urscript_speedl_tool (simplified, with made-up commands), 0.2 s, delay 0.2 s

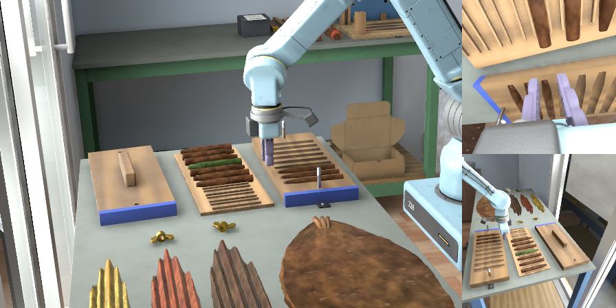R 53 566 1524, 0 100 0, -18 0 98, 23. Camera 627, -2 34 94, 100 5 0

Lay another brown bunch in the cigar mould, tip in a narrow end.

speedl(in_tool([0.138, 0.012, 0.001, 0.00, 0.04, -0.03]), a=5)
rq_move(174)
